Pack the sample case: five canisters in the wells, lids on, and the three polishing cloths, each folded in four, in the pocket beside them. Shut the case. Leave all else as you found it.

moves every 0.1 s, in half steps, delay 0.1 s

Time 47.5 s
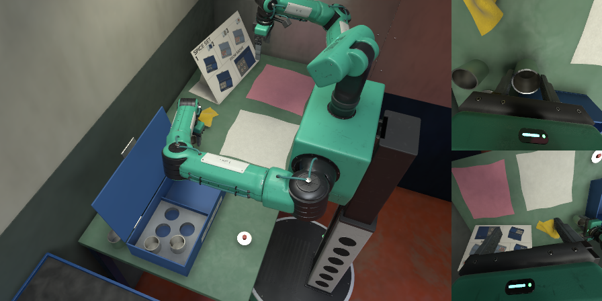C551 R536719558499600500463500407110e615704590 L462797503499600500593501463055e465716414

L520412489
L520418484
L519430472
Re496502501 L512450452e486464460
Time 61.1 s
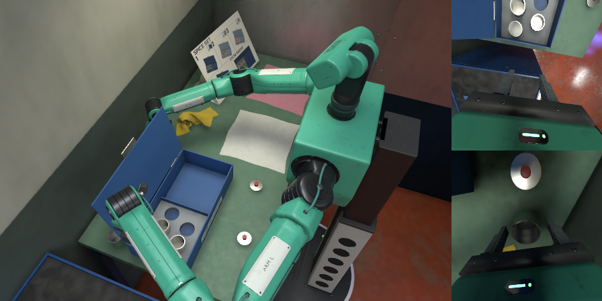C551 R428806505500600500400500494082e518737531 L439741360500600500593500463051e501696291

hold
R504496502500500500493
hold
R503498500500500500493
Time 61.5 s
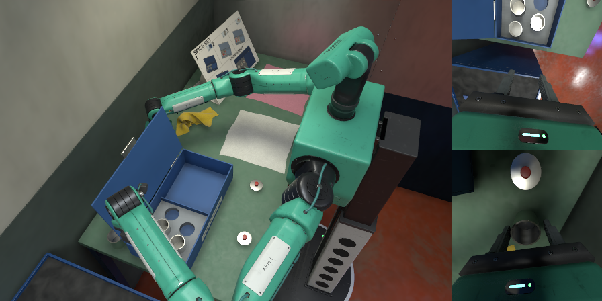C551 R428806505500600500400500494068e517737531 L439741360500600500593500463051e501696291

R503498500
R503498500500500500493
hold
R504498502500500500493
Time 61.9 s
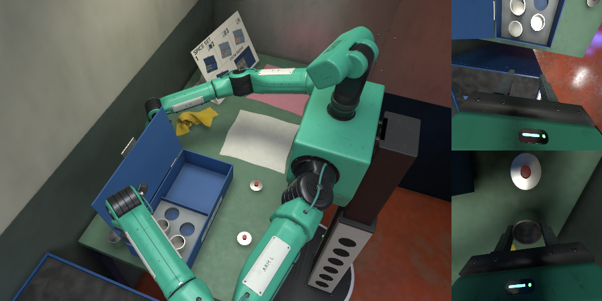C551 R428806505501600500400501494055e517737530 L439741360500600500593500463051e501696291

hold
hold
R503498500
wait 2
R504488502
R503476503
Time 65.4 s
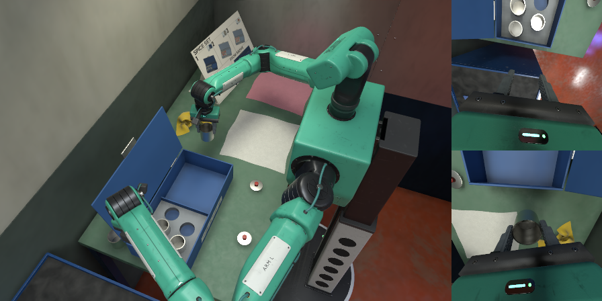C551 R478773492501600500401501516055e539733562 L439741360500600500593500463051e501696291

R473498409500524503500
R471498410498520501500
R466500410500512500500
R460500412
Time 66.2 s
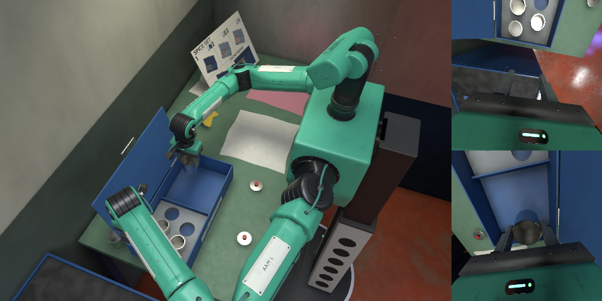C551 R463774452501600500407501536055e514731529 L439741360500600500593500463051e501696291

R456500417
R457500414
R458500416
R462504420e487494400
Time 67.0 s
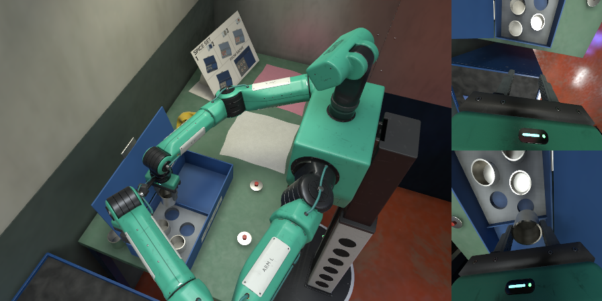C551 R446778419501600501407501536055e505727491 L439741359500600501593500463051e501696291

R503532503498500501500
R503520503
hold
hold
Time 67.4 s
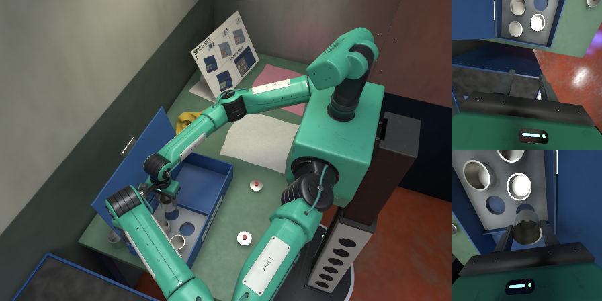C551 R445785418500600500407500536055e506731490 L439741360500600500593500463051e501696291

R503498500
hold
hold
R504502502
R504508502
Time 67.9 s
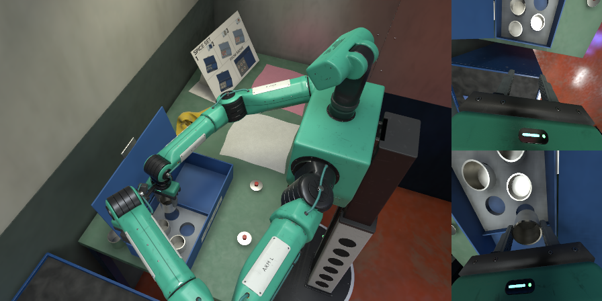C551 R445786418500600500407500536055e506731490 L439741360500600501593500463051e501696291

R506514501
R506520501
R504524499
R504526499
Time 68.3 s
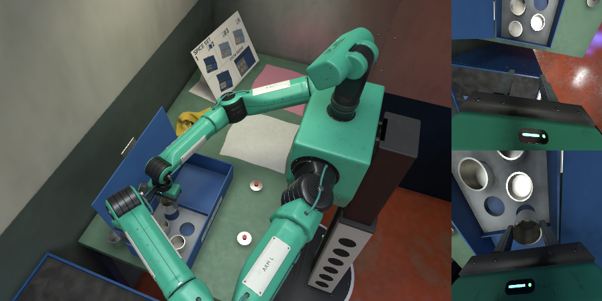C551 R446789418500600500407500536055e507733490 L439741360500600500593500463051e501696291

R507524499
R507524499
R506518501
R504510502
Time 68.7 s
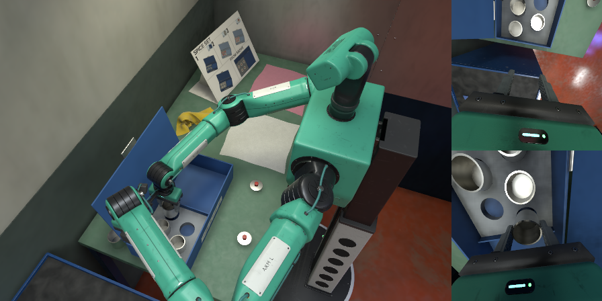C551 R446795417500600500407500536055e508735489 L439741360500600500593500463051e501696291

hold
hold
R503498500
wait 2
R504500502
R504504502
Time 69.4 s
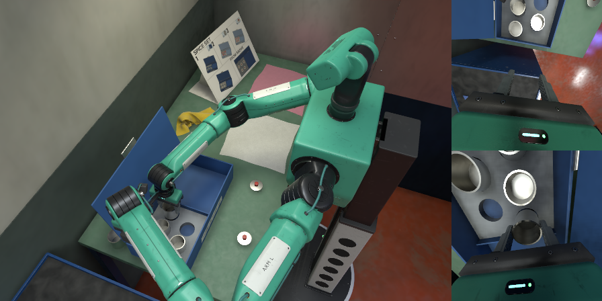C551 R446797417500600500407500536055e508736489 L439741360500600500593500463051e501696291

R503510500
R503514500
R503516500
R503516503
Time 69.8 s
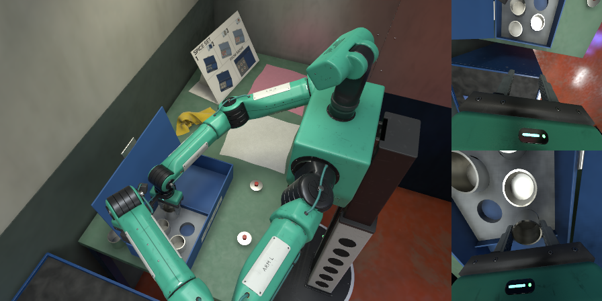C551 R446800417500600500407500536055e508737488 L439741360500600500593500463051e501696291

R503514503
R504514502
R503510500
R503508500
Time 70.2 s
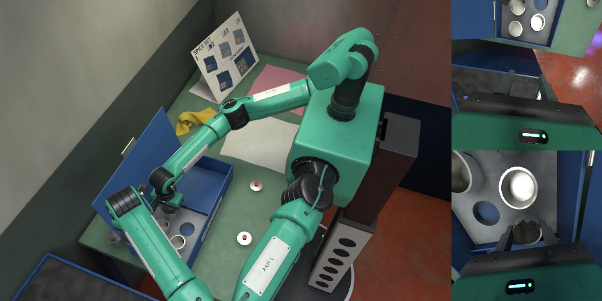C551 R446803417500600500407500536055e509739487 L439741360500600500593500463051e501696291

hold
hold
R504502502500500500518
hold
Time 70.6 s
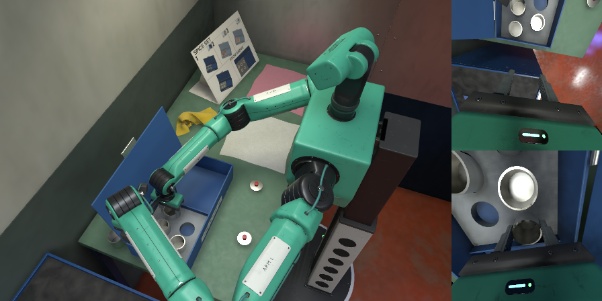C551 R446804417500600500407500536055e509739487 L439741360500600500593500463051e501696291

hold
hold
R503496500
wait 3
R504488502
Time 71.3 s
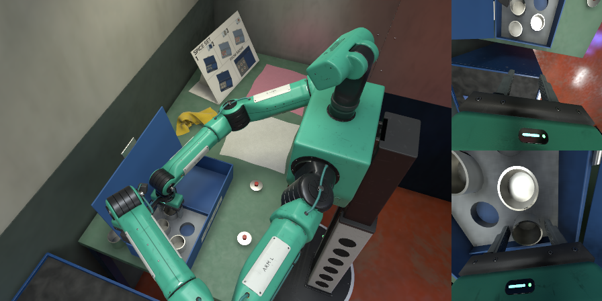C551 R446805417500600500407500536073e509739487 L439741360500600500593500463051e501696291

R504474502
R503456500
R501442502
R503426503
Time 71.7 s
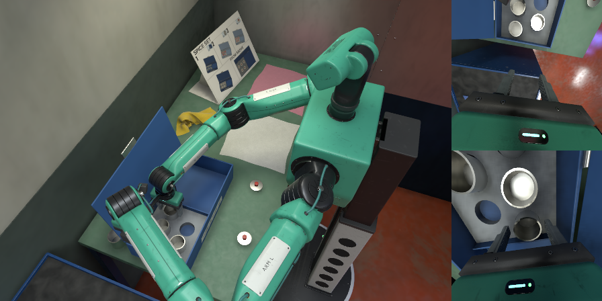C551 R446800417500600500407500536073e508737488 L439741360500600500593500463051e501696291

R505416506e489470509
R514420514
R524430527
R536442548
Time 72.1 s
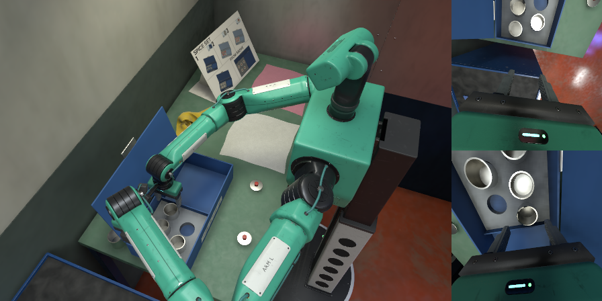C551 R447784419500600500407500536073e506731493 L439741360500600501593500463051e501696291

R547454562
R557464574
R562468581
R565468584e523492592
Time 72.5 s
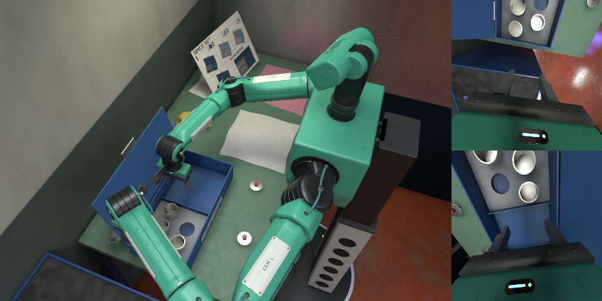C551 R456773431499600500407499536073e508729510 L439741360500600501593500463051e501696291

R564470582e525474595
R564470582
R564470582e533472586
R565470584e540460591
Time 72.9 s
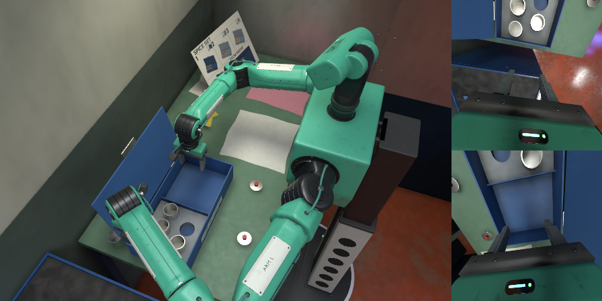C551 R470766449499600500407499536073e514725531 L439741360500600501593500463051e501696291

R565468584e545468585
R565470584500500497500e551482579
R565470581
R565472581500496497500
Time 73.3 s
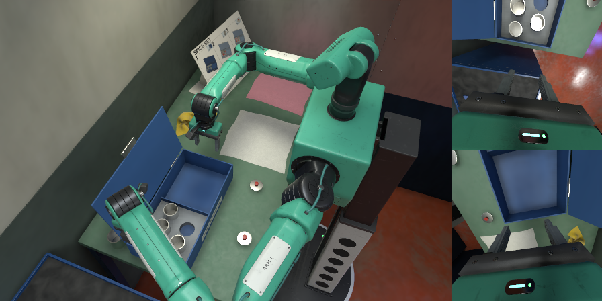C551 R483760467499600500407499536073e524719551 L439741360500600501593500463051e501696291

R565472581500490497500e567466577
R568474581499486498500e576452578
R571476582499482498500
R571476582499480498500
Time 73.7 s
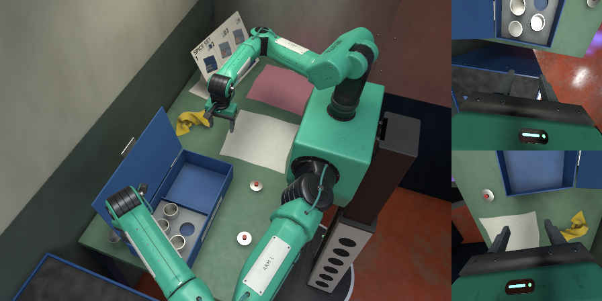C551 R497754485499600500405500530073e539712568 L439741360500600501593500463051e501696291

R570476580500480500500
R570478580502478499500
R568478578500478497500
R570478580499478498500e615486544
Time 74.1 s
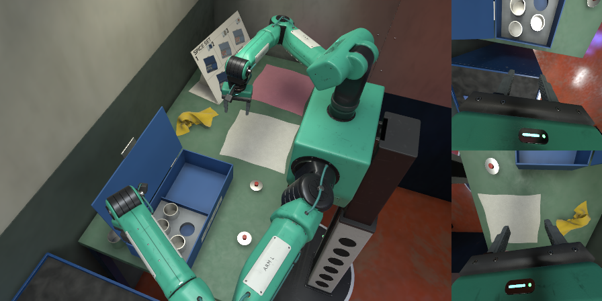C551 R509749500499600500402499517073e560709581 L439741360500600501593500463051e501697291

R570478580499478498500e619484536
R571478582500478500500e629484530
R570478580500478500500
R570478580502478499500
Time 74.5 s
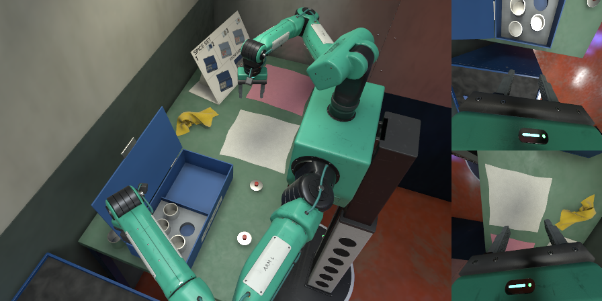C551 R524745517500600500400500500073e587706589 L439741360500600501593500463051e501696291

R568478578502478499500
R567476580500478500500
R567478577499478498500
R561480569499480498500
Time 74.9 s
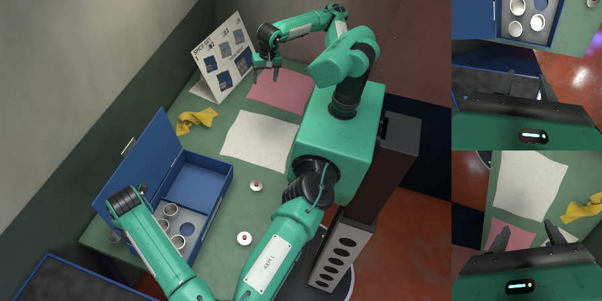C551 R540739537499600500402499482073e616703590 L439741360500600500593500463051e501695291

R551482557502484499500
R535486541502490499500
R522492524500494500500
R512496511500496500500
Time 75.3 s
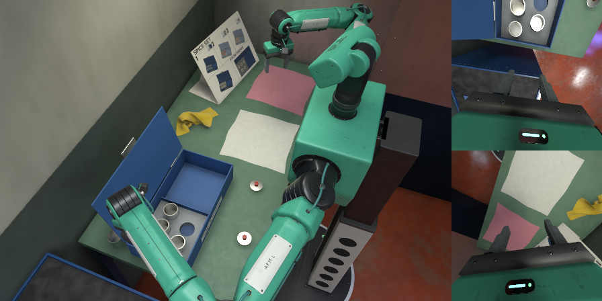C551 R551736550500600500405500470073e636700585 L439741360500600500593500463051e501695291

R505498503
hold
hold
hold
hold
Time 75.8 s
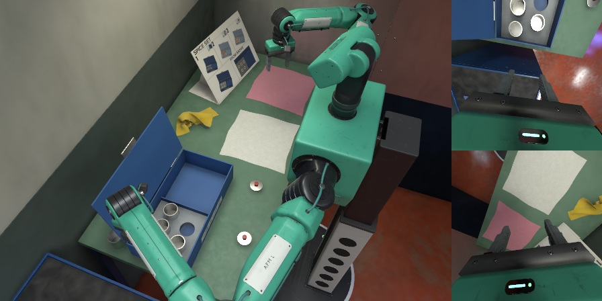C551 R552735552500600500405500468073e638700584 L439741360500600500593500463051e501695291

R500500497
hold
hold
hold
L501494507
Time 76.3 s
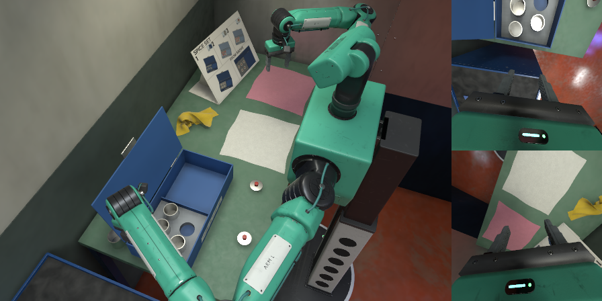C551 R552736551500600500405500468073e638700584 L439741360500600500593500463051e501695291

L499488518
L495480535
L493472549
L491466562
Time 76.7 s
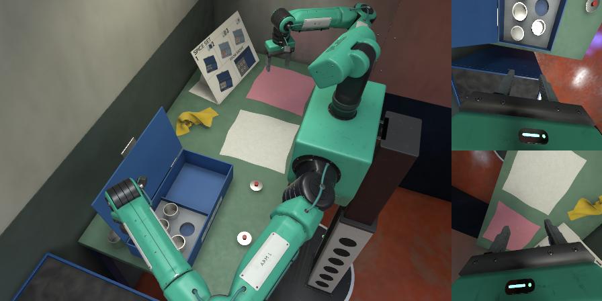C551 R552735551500600500405500468073e638700584 L438738365500600500593500463051e498694293

L488460571
L488458574
L489456576
L488458574
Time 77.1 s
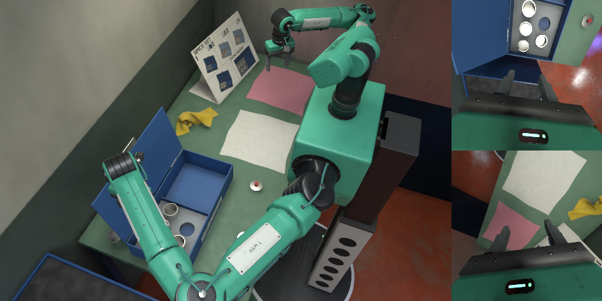C551 R552736551500600500405500468073e638700584 L435729381500600500593500463051e487688303

L488460574500500500493e456466561
L489460576e457462568
L488460574
L485466574501500502496
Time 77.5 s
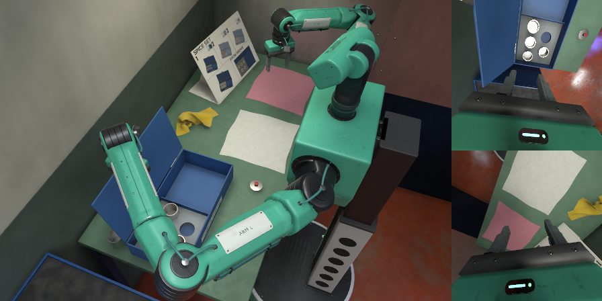C551 R552736551500600500405500468073e638701584 L432721398501600500593499463044e478681316

L484476572
L482488571
L480496570
L478500569
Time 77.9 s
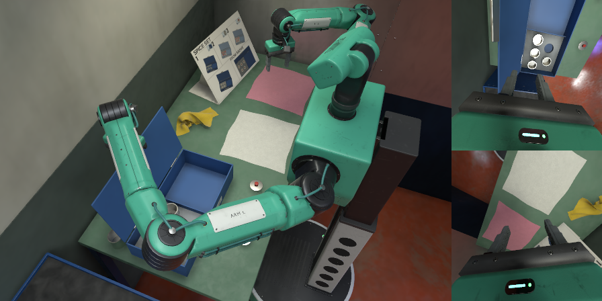C551 R552736551500600500405500468073e638701584 L429717412500600500593500463040e470676330

L477502570e474488573
L478504569
L480504568
L482504561
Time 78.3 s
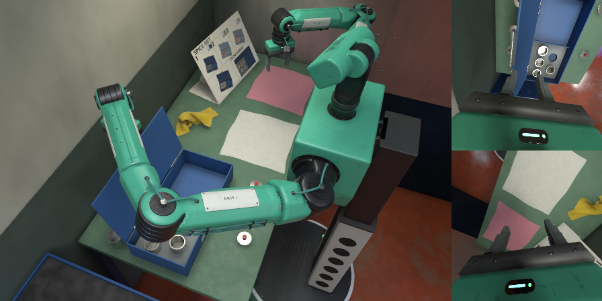C551 R552736551500600500405500468073e638701584 L423717430501600500593499463040e465674345

L483504549
L489502534
L495500519
hold
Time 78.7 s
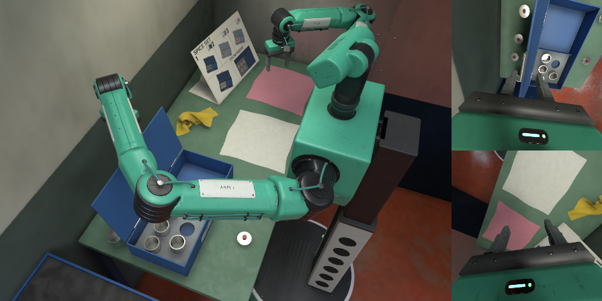C551 R552736552500600500405500468073e638701584 L419718440501600500593500463040e462674357

L500498497
hold
hold
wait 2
L502500496
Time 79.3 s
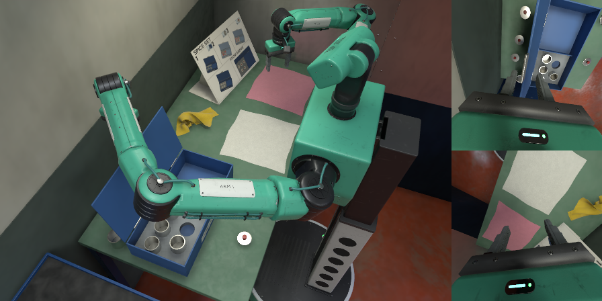C551 R552736552500600500405500468073e638701584 L419718441500600500593500463040e461674358

L501500494
hold
L501498494
hold
hold
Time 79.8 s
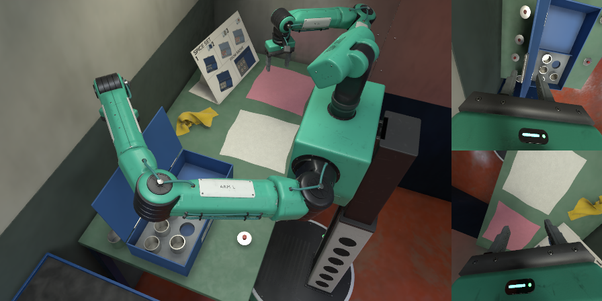C551 R552736551500600500405500468073e638701584 L419718440500600500593500463040e461674358

L500506497498500501493
L497514497
L493524498500500500493
L492530496
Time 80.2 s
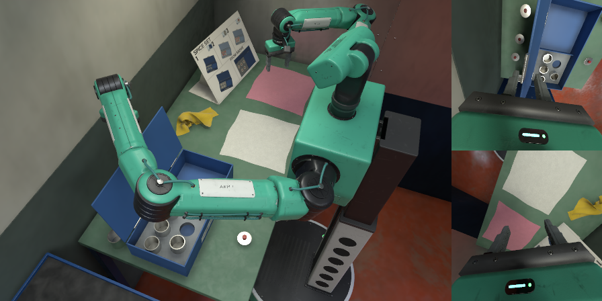C551 R552736551500600500405500468073e638701584 L419719440500600500593500463033e461675358

L495534497500500500497
L497532497
L500528497
L503526497
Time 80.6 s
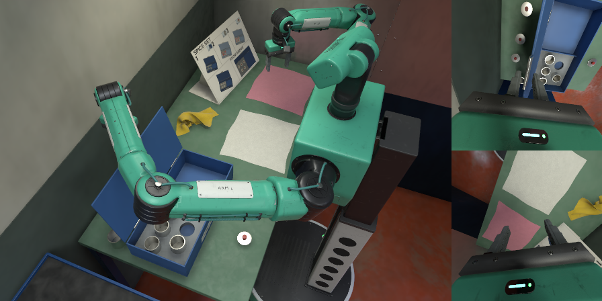C551 R552736551500600500405500468073e638701584 L417727440500600499593500463024e460678358

L503520497
L502514496
L500506497
hold
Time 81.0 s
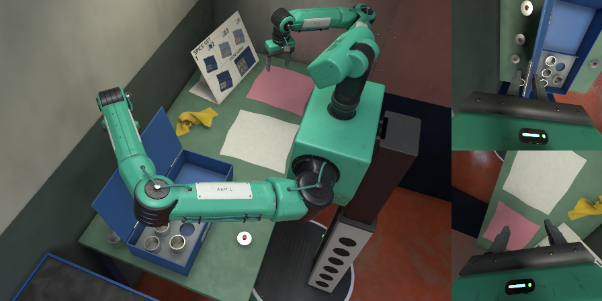C551 R552736551500600500405500468073e638701584 L417732440500600499593500463024e460680358

hold
hold
L512496493502500499494
L524492488502500499493e506490485
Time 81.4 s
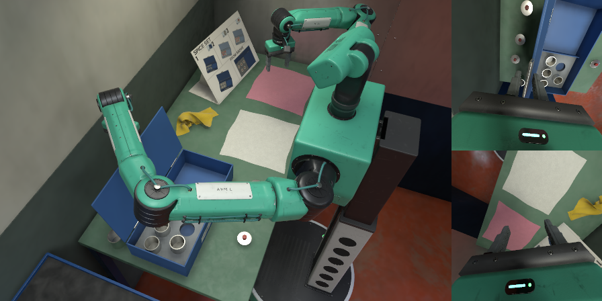C551 R552736552500600500405500468073e638701584 L417732440500600500593500463024e460680358

L531490485
L536490484
L539492481
L542494482501500502500
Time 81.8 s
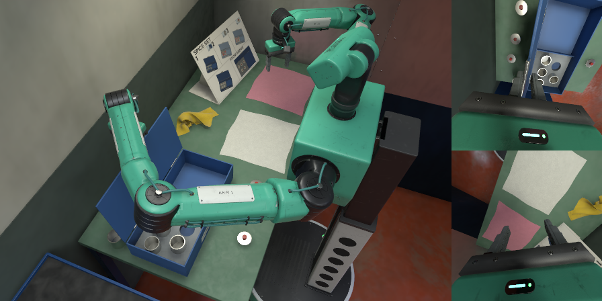C551 R552736551500600500405500468073e638701584 L423731438500600500593500463017e461678353

L543496480
L546498478
L549500478500500500500
L552502479
